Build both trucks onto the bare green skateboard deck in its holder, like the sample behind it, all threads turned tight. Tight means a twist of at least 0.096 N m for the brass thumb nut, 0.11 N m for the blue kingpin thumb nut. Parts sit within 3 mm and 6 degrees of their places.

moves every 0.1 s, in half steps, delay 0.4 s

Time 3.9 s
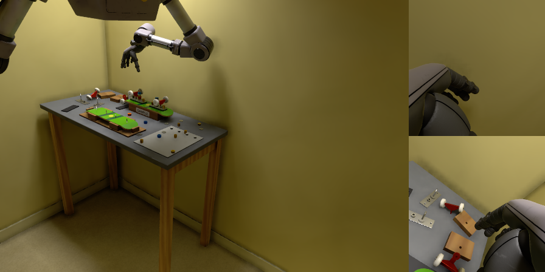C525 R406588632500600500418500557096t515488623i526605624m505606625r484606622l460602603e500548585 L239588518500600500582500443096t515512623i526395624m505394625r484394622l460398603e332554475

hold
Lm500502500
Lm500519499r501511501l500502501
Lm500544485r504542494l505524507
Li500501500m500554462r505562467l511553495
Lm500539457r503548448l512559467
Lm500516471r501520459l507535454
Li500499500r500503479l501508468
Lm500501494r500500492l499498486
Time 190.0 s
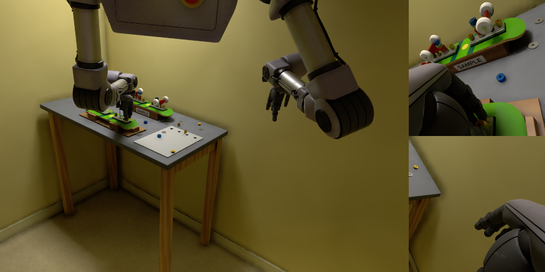C525 R570588496500600500509500600096t515488623i526605624m505606625r484606622l460602603e577548391 L420627553500600500488500401008t515465625i521442625m505443626r489460566l473462559e422568450

L500500500498624498500t501485494i499507497r500500497
L500500500498624498500l500500498
L500500502498622498500r500500497l500500498
L500500502498616498500
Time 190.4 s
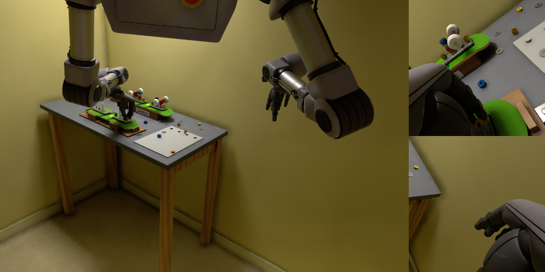C525 R570588496500600500509500600096t515488623i526605624m505606625r484606622l460602603e577548391 L419627553499600500432499426005t515463624i521442625m505443625r489460563l473462557e409565460

L502498500498574498500r500499497l500499498
L502498498498530500500
Lr500499498l500499498
hold
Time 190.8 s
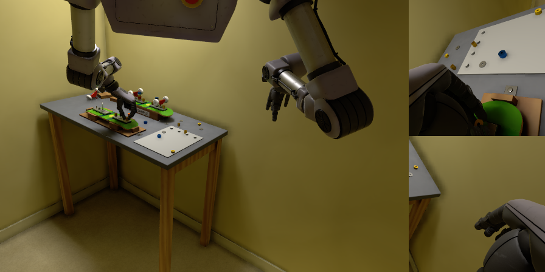C525 R570588496500600500509500600096t515488623i526605624m505606625r484606622l460602603e577548391 L419627553500600501400500504005t516463624i521443625m505444625r489460560l473462555e410555485

Lt500488496i500505498m500505497r500499499
Lt500496499i500502499m500502499r500500501
L502500500500490500500t500501500i500499500m500499500l500500501
L502500500500452502500
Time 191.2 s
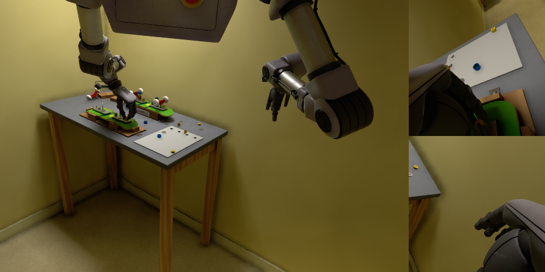C525 R570588496500600500509500600096t515488623i526605624m505606625r484606622l460602603e577548391 L419627553500600500403500526005t516463624i521443625m505444625r488459557l473461553e412553490

L500500500500410502500i500499500m500499500
L501500496500386500500t500500499i500499500m500499500
L502500498502378498500t500502500i500497500m500497500
L502500500502376498500i500497500m500497500
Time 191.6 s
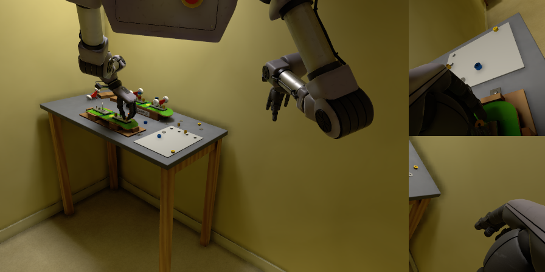C525 R570588496500600500509500600096t515488623i526605624m505606625r484606622l460602603e577548391 L419627554500600500402500520008t516465625i521442625m505443625r488459558l473461553e412553489

L502500500502374500500i500499500
L502500502502378500500t500501500m500498500r500501503l500501502
L504498503502384500500r500501505l500501504
L502498502504424501500i500499500r500501506l500501505
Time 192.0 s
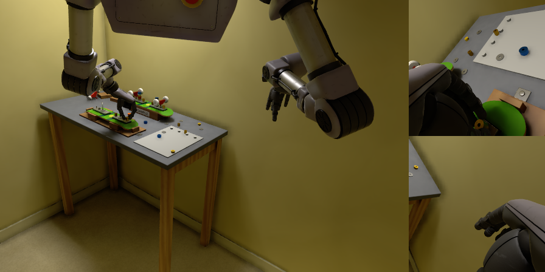C525 R570588496500600500509500600096t515488623i526605624m505606625r484606622l460602603e577548391 L419627553499600499417499445012t515467624i522439625m505440625r488459558l473461553e407563468

hold
Lr500500503l500500502
L500500500500500502500l500500501
Ll500500501
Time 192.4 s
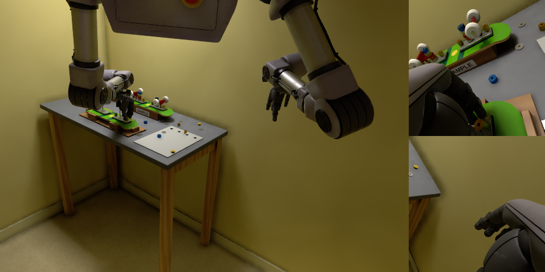C525 R571588496500600500509500600096t515488623i526605624m505606625r484606622l460602603e577548391 L420627553501600500486500401015t515468624i522439625m505438625r489460563l473462557e421568450

hold
Lt500499500m500502500
Lt500495500i500503500m500505500
L500502500500502500500m500505500
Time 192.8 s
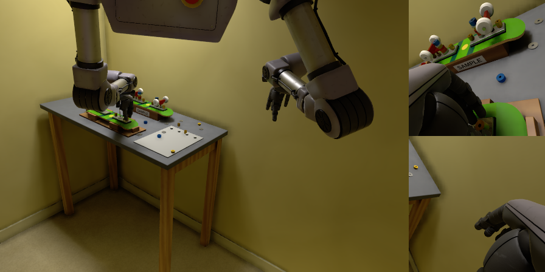C525 R570588496500600500509500600096t515488623i526605624m505606625r484606622l460602603e577548391 L420627554500600500488500401015t515468624i522438625m505438625r489460565l473462559e422568450

Lt500496500i500504500m500505500
L500500500500510500500t500501500i500504501m500501500
L500502500500548500500i500504500
L498502500498592500500i500505500
L496500499500616500500t500498499m500502499
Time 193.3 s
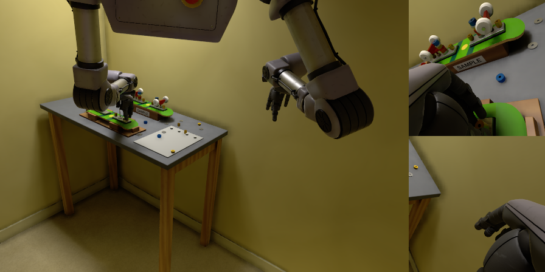C525 R570588496500600500509500600096t515488623i526605624m505606625r484606622l460602603e577548391 L420627553500600500488500401009t515465625i522440625m505442626r489460566l473462559e422568450

L496498499500620500500t500492498i500504498m500504498
L498498500500620498500t501486496i500506497m500506497r500500497l500500497
L498498502498624498500t501483494i499507497m500508496
L498498502498622498500r500500497
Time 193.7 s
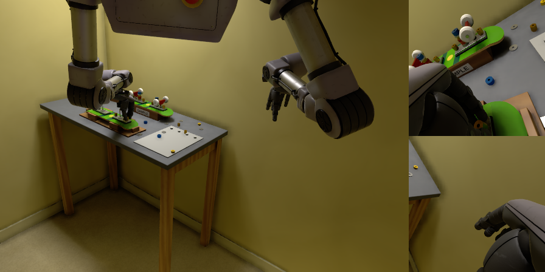C525 R570588496500600500509500600096t515488623i526605624m505606625r484606622l460602603e577548391 L420627553499600500457499410009t515467625i521443626m505442626r489460566l473462559e415567453

L500498502498614500500t500485495r500500497l500500498
L502496502498574500500m500509496l500500498
Lr500500497l500500498
L502498500500506500500m500508497r500499497l500499498
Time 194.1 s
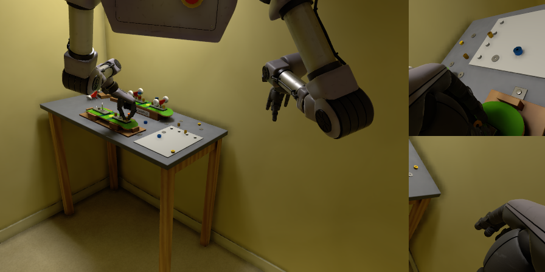C525 R570588496500600500509500600096t515488623i526605624m505606625r484606622l460602603e577548391 L419628553499600500404499472005t516464624i521445625m505443625r489460563l473462557e407561472

hold
Lt499490497i500503499m500506498r500499498l500499498
Lt499492497i500502499m500505498
Lt500497499i500501500m500502499r500500501l500501500
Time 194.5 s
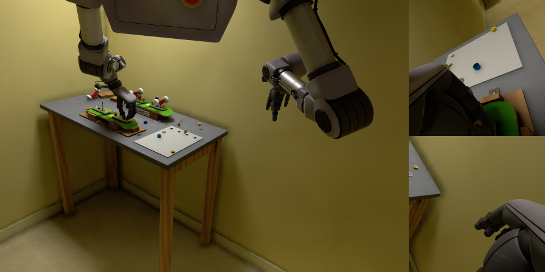C525 R570588496500600500509500600096t515488623i526605624m505606625r484606622l460602603e577548391 L419627553500600500403500525004t516464624i521446625m505443625r489460560l473462555e412553489

L502500502500492500500t500499500i500500499m500500499l500501501
L502500502500452500500t501500500i500499500m500499500l500500501
L500500502500410500500m500499500
L500500500500384500500t500500499i500499500m500498500
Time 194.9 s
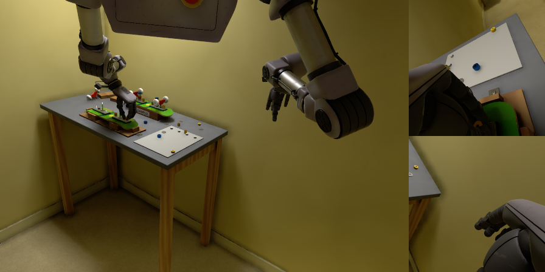C525 R570588496500600500509500600096t515488623i526605624m505606625r484606622l460602603e577548391 L419627553500600500403500526006t516465624i521446625m505443626r488459557l473461552e412553489

L502500500500378500500t499502500i500498500m500496500
L502500500502378500500t499503500i500497500m500496500
L502500498502376500500m500498500
L500500500502380500500i500498500m500499500r500501501l500500501
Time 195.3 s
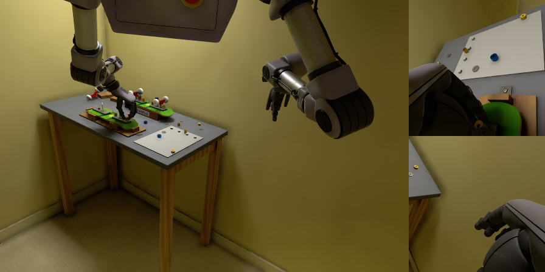C525 R570588496500600500509500600096t515488623i526605624m505606625r484606622l460602603e577548391 L419627553499600499403499474009t517466624i521443625m505441626r488459558l473461553e407560474

L500500500502384500500t500499500i500498500r500501504l500501503
L502500500504428501500t499499500i500498500r500501505l500501504
L502500500504470503500i500498500r500500505l500501504
Ll500500503
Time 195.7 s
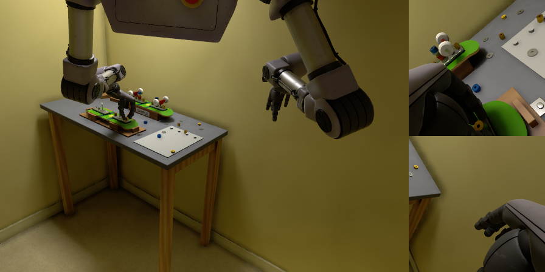C525 R570588496500600500509500600096t515488623i526605624m505606625r484606622l460602603e577548391 L419627554500600498457499410015t516469624i522440625m505438625r488459559l473461554e414567454

L498502500500500502500r500500502
Lt500498500i500501500m500502500l500500501
Lt500495500i500504500m500505500r500500501
Lt500495500i500504500m500505500
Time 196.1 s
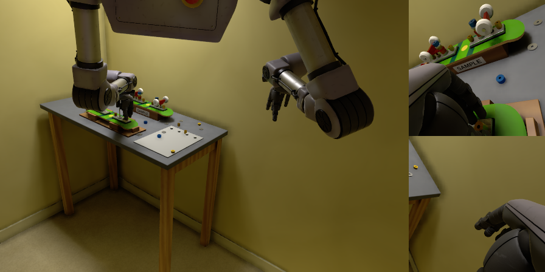C525 R570588496500600500509500600096t515488623i526605624m505606625r484606622l460602603e577548391 L419627554500600500488501401015t515468624i522438625m505438625r489460565l473463558e422568450

L500502500498502500500t500497500i500505500m500506500
L500502500498510500500t500500499i500505500m500501500
L498502498500548500500i500505500m500500499
L498502498500590500500t500497499i500501500m500503499
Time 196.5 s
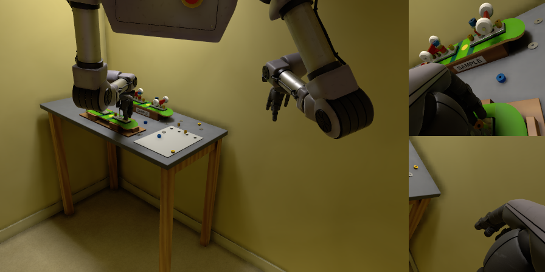C525 R570588496500600500509500600096t515488623i526605624m505606625r484606622l460602603e577548391 L419627554500600500488500401009t515466625i521441625m505441626r489460566l473463559e422568450

L496500499500614500500t501491498i500502499m500506498r500500499l500500499
L498500500500620500500t501485496i500505497m500508497r500500497l500500497
L498500500500624500500t501482494i499508496m500508496
L498498502498622498500r500500497l500500497
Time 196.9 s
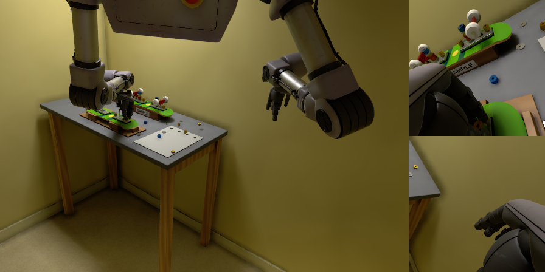C525 R571588496500600500509500600096t515488623i526605624m505606625r484606622l460602603e577548391 L419627553500600500466500406008t515466624i521444626m505442626r489460566l473463559e419568451

L500498502498622498500r500500497
L500498502498614498500t500484495l500500498
L502498502498574498500r500500497l500500498
L502498500498532500500
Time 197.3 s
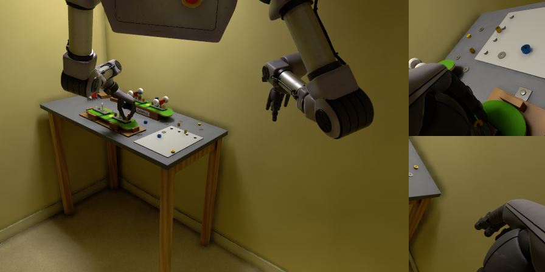C525 R570588496500600500509500600096t515488623i526605624m505606625r484606622l460602603e577548391 L419627553498600500408499462005t516464624i521444625m505444625r489460563l473463557e407563466

Lr500499497l500499498
L502498500
hold
Lr500499498l500499499
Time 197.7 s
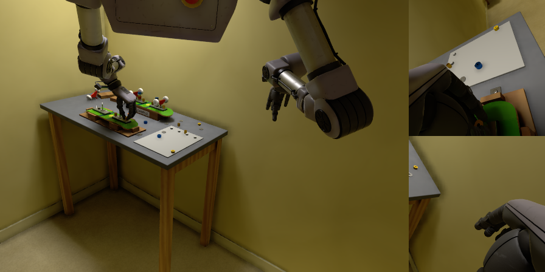C525 R570588496500600500509500600096t515488623i526605624m505606625r484606622l460602603e577548391 L419627553500600500403500525005t515464624i521444625m505444625r489460559l473463554e412553490

hold
L500498502
Lr500499500l500499499
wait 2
Lt500492498i500504499m500504499
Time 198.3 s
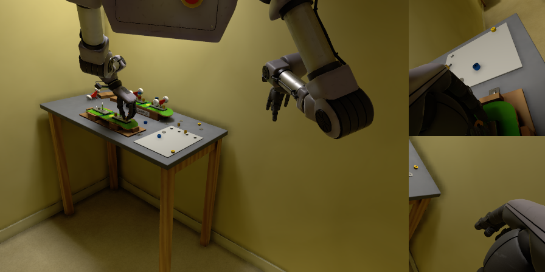C525 R570588496500600500509500600096t515488623i526605624m505606625r484606622l460602603e577548391 L419627553500600500403500526005t515464624i521444625m505444625r488458556l472461552e412553490

L502498502500490500500t500501500i500501500m500501500
L502498502500452500500i500499500m500499500
L502500502502410500500
L500500498500384500500t500500499i500500499m500498499
L502500498500380500500i500500499m500498500
L502500500502380498500t500503500i500497500m500496500
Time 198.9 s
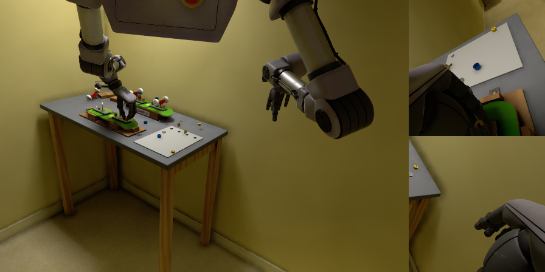C525 R570588496500600500509500600096t515488623i526605624m505606625r484606622l460602603e577548391 L419627554500600500402500521008t515466625i521443625m505443626r488457556l472460551e411555486

L502500500502378500500t500503500
L502500500502380500500i500498500
L502500502502386500500t500501500r500502504l500502504
L502500500502428500500t500499500r500501505l500501504
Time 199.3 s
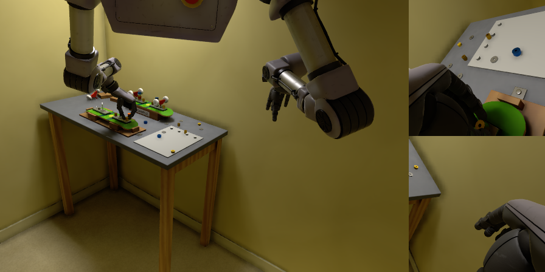C525 R570588496500600500509500600096t515488623i526605624m505606625r484606622l460602603e577548391 L419627554499600499416499445011t515467624i521441625m505441625r488457556l472460551e408564462

L502500500502472502500i500499500r500501505l500501505
Lr500501505l500501505
Lr500501505
hold
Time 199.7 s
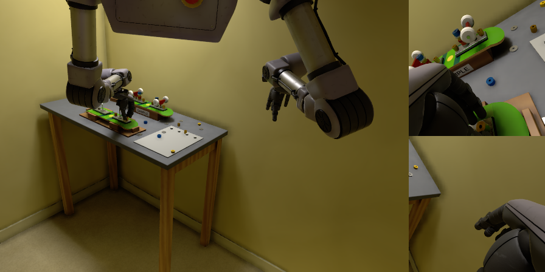C525 R571588496500600500509500600096t515488623i526605624m505606625r484606622l460602603e577548391 L419627554501600499474499403016t515470624i522439625m505438625r488458557l472461552e418568452

Ll500500501
L498502500
L498502498
L498502498
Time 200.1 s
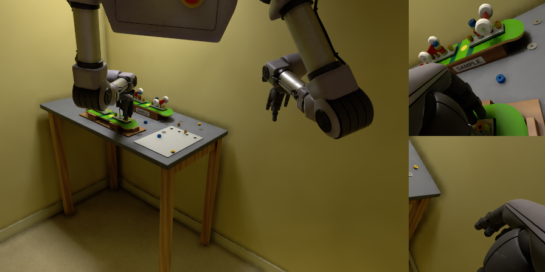C525 R570588496500600500509500600096t515488623i526605624m505606625r484606622l460602603e577548391 L420627554500600500487500401016t515469624i522438625m505438625r489460565l473462559e422568450

hold
hold
hold
Lt500496500i500502500m500504500
